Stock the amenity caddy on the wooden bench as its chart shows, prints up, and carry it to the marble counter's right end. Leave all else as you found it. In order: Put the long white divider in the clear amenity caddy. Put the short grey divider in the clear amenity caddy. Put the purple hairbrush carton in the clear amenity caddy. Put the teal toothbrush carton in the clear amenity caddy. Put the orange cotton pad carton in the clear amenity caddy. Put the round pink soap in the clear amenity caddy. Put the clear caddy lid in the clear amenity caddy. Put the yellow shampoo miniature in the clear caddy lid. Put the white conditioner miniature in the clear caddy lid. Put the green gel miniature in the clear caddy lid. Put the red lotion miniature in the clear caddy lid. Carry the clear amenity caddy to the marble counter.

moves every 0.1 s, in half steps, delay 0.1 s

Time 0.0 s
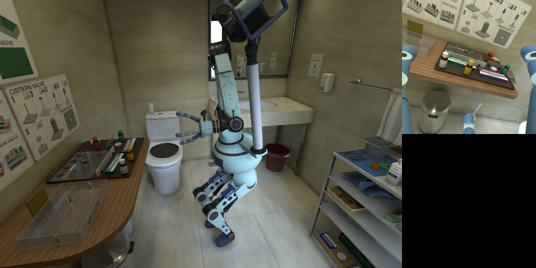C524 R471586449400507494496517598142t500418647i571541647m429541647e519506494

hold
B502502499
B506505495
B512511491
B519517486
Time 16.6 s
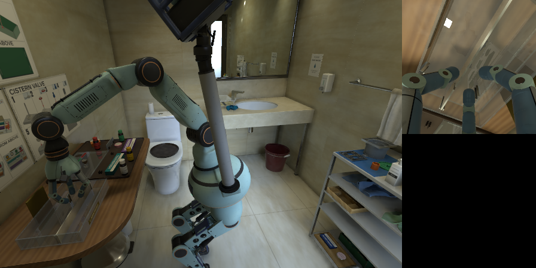C524 R385611378500600498401500487032t500476646i521512647m479512646e447518431

R483492595493500515500
R482496599495502516500
R481496601497502518500
R481496601498502516500
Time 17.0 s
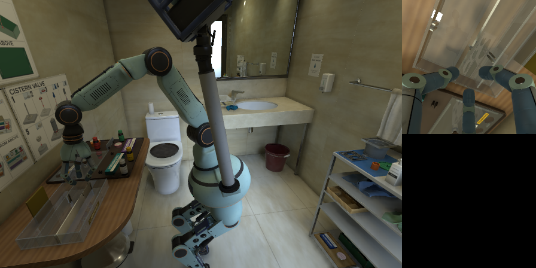C524 R381609398490599492401489488032t500476646i521512647m479512646e455510443

R482496599501502516500
R480498598502502514500
R480496598504500511500
R479496600506502505500
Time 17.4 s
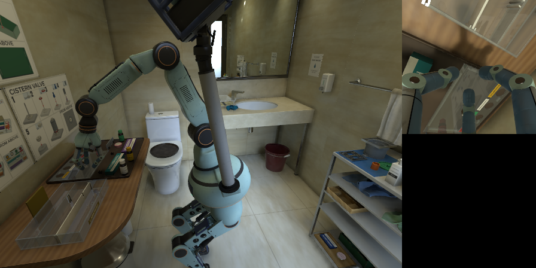C524 R377608420478597491403477489032t500476646i521512647m479512646e462506451

R480496598507502500500
R479496600508502499500
R479496600509502494500
R478498599508502489500
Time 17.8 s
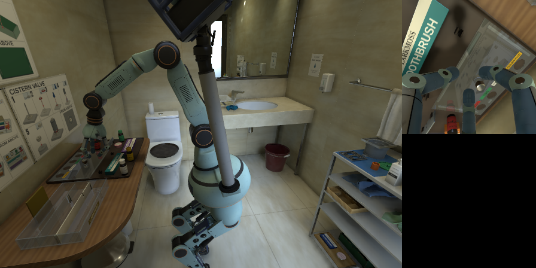C524 R372607441476597495404476489032t500476646i521512647m479512646e463506455

R478498599508502486500
R476496600507502485500
R478496601503502482500
R479498597503500482500
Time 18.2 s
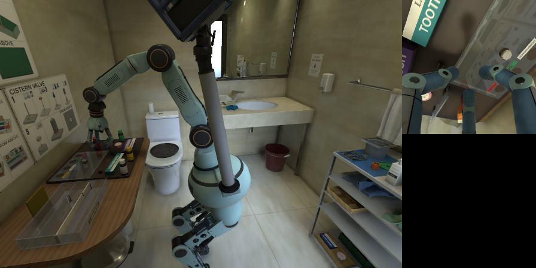C524 R368606464486599500402486489032t500476646i521512647m479512646e456509458

R479498597502500484500
R480500588501502486500
R484504573500502490500
R489510554
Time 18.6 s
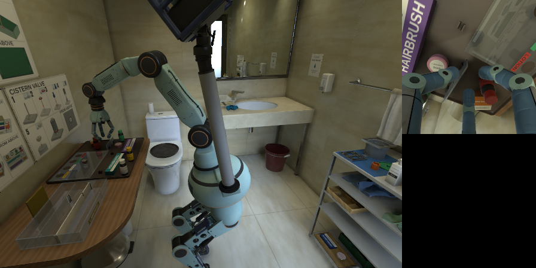C524 R363606484498600500401498490032t500476646i521512647m479512646e445515465

R494518531501500498500
R496518515501500498500
hold
R500504500
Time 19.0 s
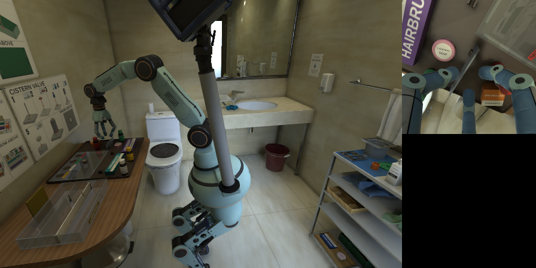C524 R362609492501600500401501490032t500476646i521512647m479512646e440519469

hold
hold
R500512497
R501524496
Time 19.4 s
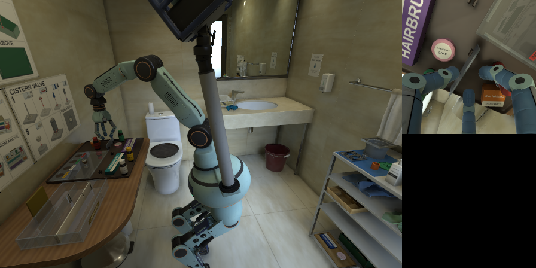C524 R362610492501600500401501490032t500476646i521512647m479512646e440519469

R501532496
R500534497
R500532500
R500526500499500502500
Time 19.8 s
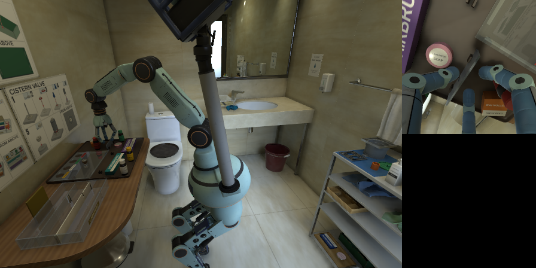C524 R362616491501600500401501490032t500476646i521512647m479512646e438520469

R500516500
hold
hold
hold
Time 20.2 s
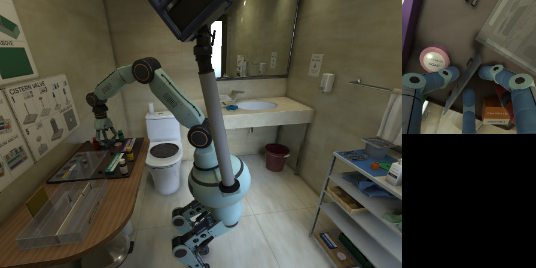C524 R362620492500600500401500490032t500476646i521512647m479512646e437521469

Rt500504501i495497500m503498501
hold
Rt500504500i495497499m504498500
Rt500506500i495497500m505497500
Rt500506500i495497500m505497500
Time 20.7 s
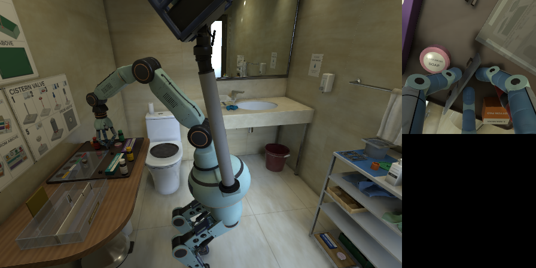C524 R362620492500600500401500490023t500480647i516509647m482510647e437521469

Rm505497500
Rt500505500i495497500m505497500
Rt500506500i495497500m505497500
Ri495497500m505497500
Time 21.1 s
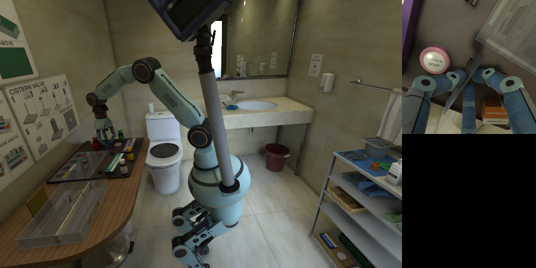C524 R362620492500600500401500490010t500487647i511506647m488507647e437521469

Ri494497499m505497499
Rt500500499i499499499m506497499
Rt500503498i497498498m503498498
Rt500509496i491494495m508495495
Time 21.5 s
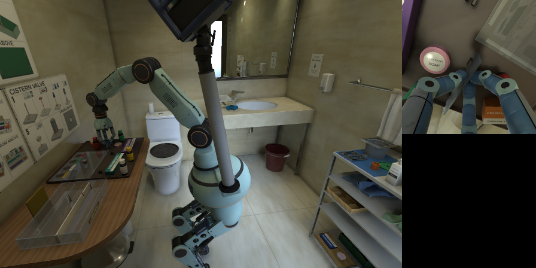C524 R362620492500600500401500490004t500488647i508505647m492505647e437521469

Rt500515493i484490490m513491491
Rt500518490i481488486m517489487
Ri483488487m517488487
R500492500t500516491
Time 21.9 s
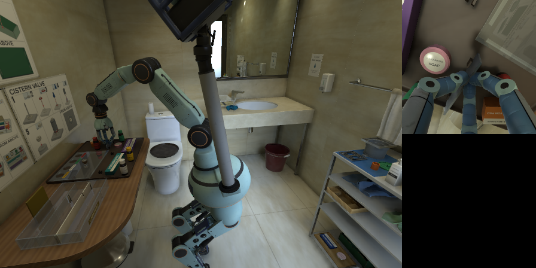C524 R362620492500600500401500490000t500491647i505505646m494505646e437521469

R500480500i484488488m516488488
R501464498500498500500
R503454492500496500500
R507452478500490500500
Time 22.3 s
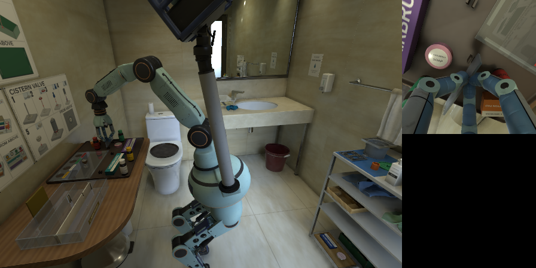C524 R362614491500600500401500489000t500491647i505504646m494504646e439520469

R511458456500484500500
R518472431500476500500
R525486411501466498500i485487488m515488488
R528494403501460498500
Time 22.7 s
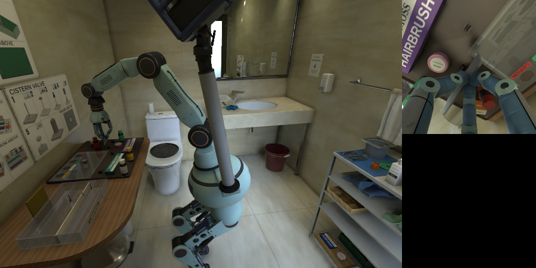C524 R365606480500600500403500474000t500491647i505504646m494504646e445515465

R529496399498458499500
R529496396498454499500
R529498396498452499500
R529498396498450499500
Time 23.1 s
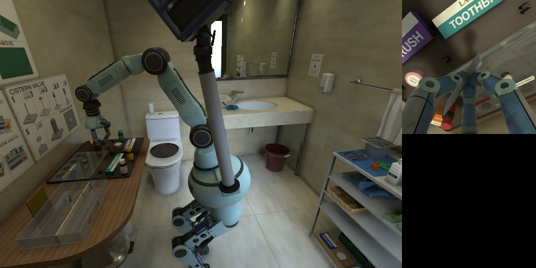C524 R372606458500600501417501444000t500491647i505504646m494504646e451511458

R529496399498448499500
R529496399498448499500
R529498396498448499500i485486488m514487489
R528498398497450500500
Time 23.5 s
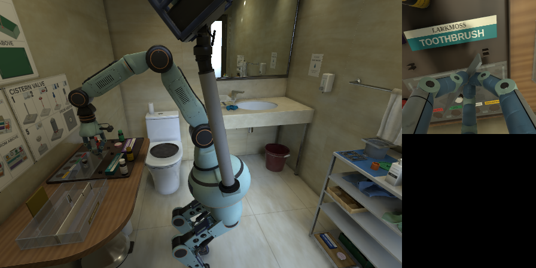C524 R378605435501600501445501416000t500491647i505504646m494504646e456509453

R529496399497450500500
R529496399498452499500
R529498399498454499500
R529498396498458499500
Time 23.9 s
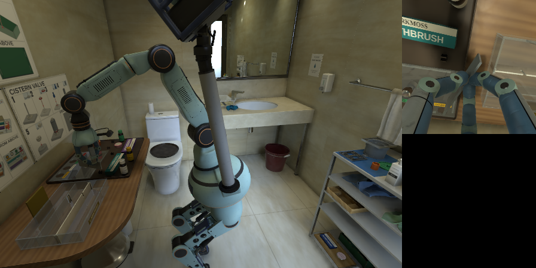C524 R385604413501600501480501402000t500491647i505504646m494504646e457509448

R528498401498462499500
R526500409498466499500i486486488
R523504424498474499500
R516512447500484500500
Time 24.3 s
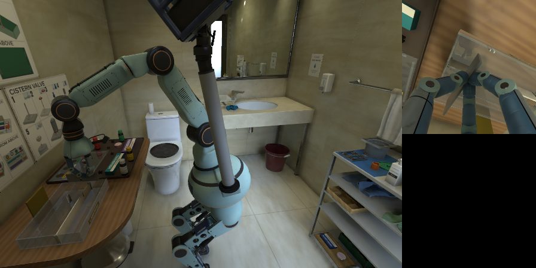C524 R391604392501600501507501400000t500491647i506504646m494504646e456511441

R506522472499492502500
R501522488497496500500
R501512498
hold
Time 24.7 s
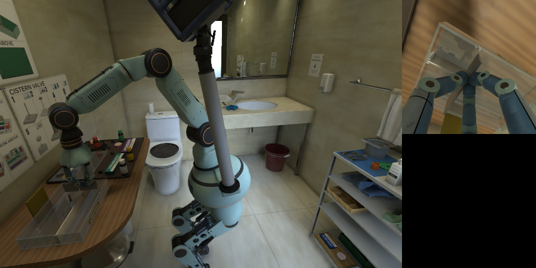C524 R392608387501600500513500401000t500491647i506504646m494504646e454512437

R500500500t500517490i487486489m513487490
hold
R500502500502500501500
R500504500504498501500
R502506501506498502500
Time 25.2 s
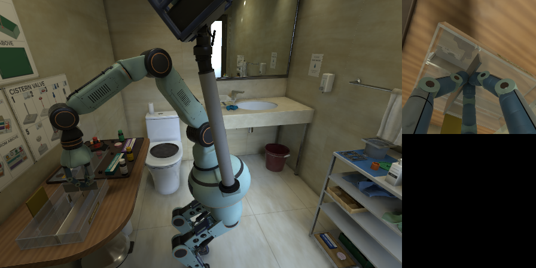C524 R392608387500600500513500401000t500491647i506504646m494504646e454512437

R502510501
R503512500
R506508499
R504504501
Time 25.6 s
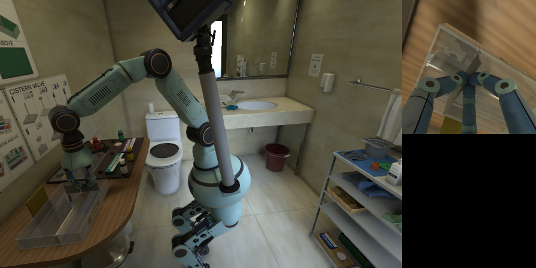C524 R392610387500600503514503401000t500491647i506504646m494504646e453513437

R502506501
R500512500i488485490m512487490
R498516499
R498518499
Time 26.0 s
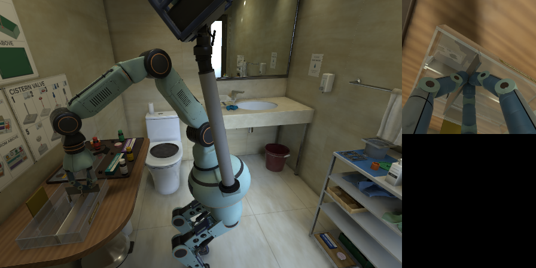C524 R393612387500600503514503401000t500491647i506504646m494504646e453513436

R500520500
R500520500
R500518500
R500512500
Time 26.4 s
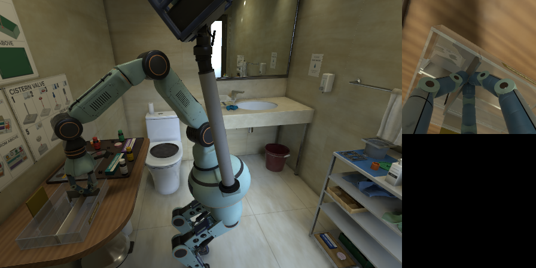C524 R393616387500600503514503401000t500490647i506503646m494504646e452514435

hold
hold
hold
hold
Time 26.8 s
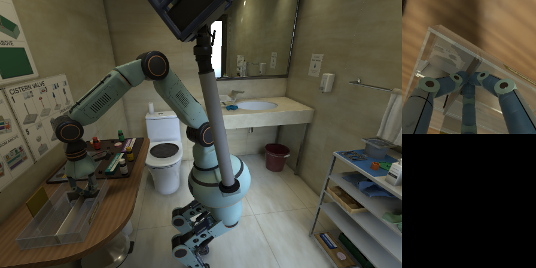C524 R393618387500600503514503401000t500490647i506503646m494504646e451514435

Rt500510495i494493495m506493496
Rt500501500i499500500m501500500
Rt500498500i502501500m498501500
Rt500496500i504502500m496502500
Rt500490499i511505499m491505499
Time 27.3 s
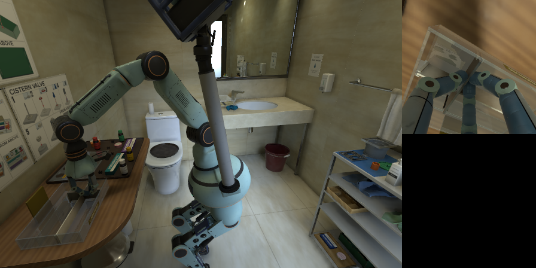C524 R393618387500600503514503401003t500489648i507505647m493505647e452514435

Rt500479498i524512499m480511500
Rt500475499i529516500m472516500
Rt500471500i532518500m468518500
Rt500476500i527515501m473515500
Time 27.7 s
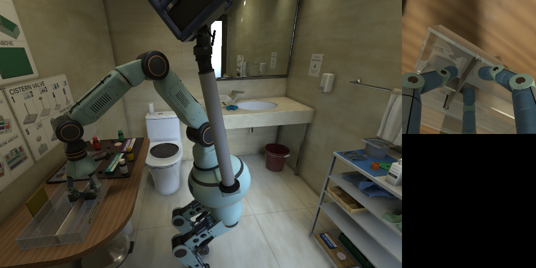C524 R393618387499600503514503401039t500470646i522513645m478513646e452514435

Ri529515501m471514501
R501508498501500498500t500493500i529513500m475512500
Ri523511498m494503500
Ri519509498m503498500
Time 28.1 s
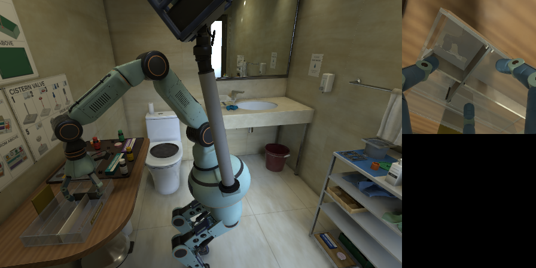C524 R392617387500600503514503401092t500447646i543526646m450529646e451515435

hold
Ri518508498
R503502500t500498500i518508498m502499500
R503494500
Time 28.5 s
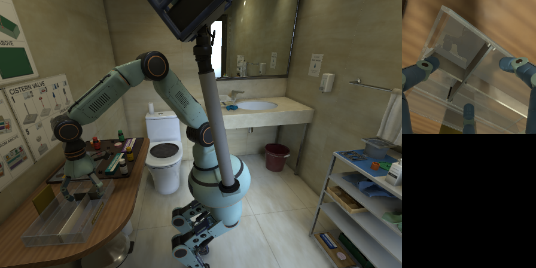C524 R392617387500600503513503401091t500448647i545527646m452528646e451515435

R503480500t500497500i518507498
R503464510500502503500
R502454524498508503500t500499500i508502499
R499456547495516506500t500501500i492496501
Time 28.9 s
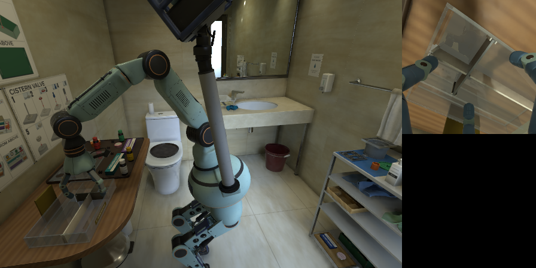C524 R393613388500600503512503401103t500445647i561533645m452527646e453513436

R497466573493526512500t500501500i486494502
R499478590492532514500i486494502
R499484600491536516500i491496501
R498488602489538517500
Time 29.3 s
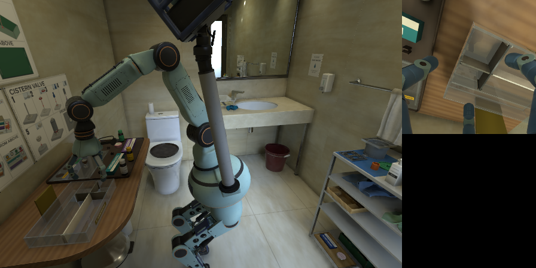C524 R392606402492600498495498400096t500446647i551529646m452527646e463506447

R498488602489542517500
R498488602490544513500
R498488602492544511500
R498488599494546508500
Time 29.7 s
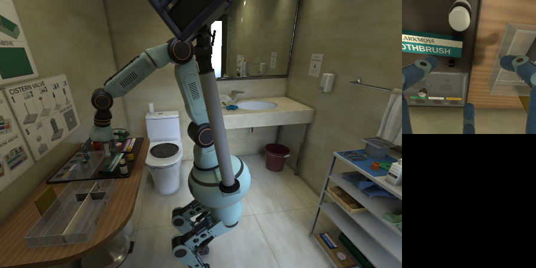C524 R392603424479598494465487407093t500446647i547527647m453527646e476502456

R498486602495548504500
R496488600496548499500
R495488602498548493500
R495488602498546489500
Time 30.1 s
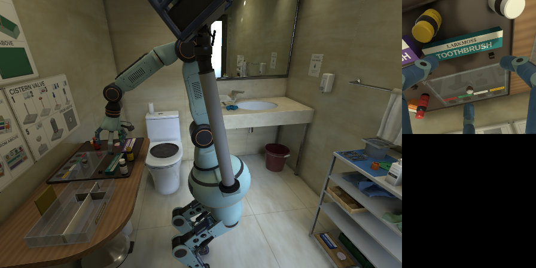C524 R391600446474597497435481426093t500446647i547527647m453527646e484500458

R495490602498544486500
R495494602496544482500
R494500601497542480500
R494510596497538480500
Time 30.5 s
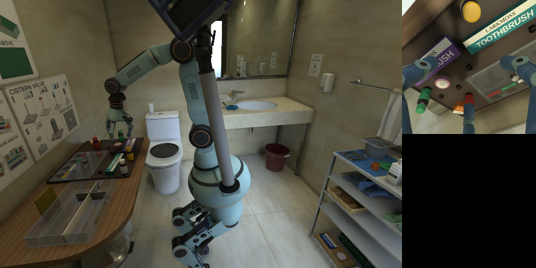C524 R390598469484599501413486453093t500446647i547527647m453527646e479501457

R494524586498534483500
R495540566498528486500
R497552543498522489500
R497554523499516492500
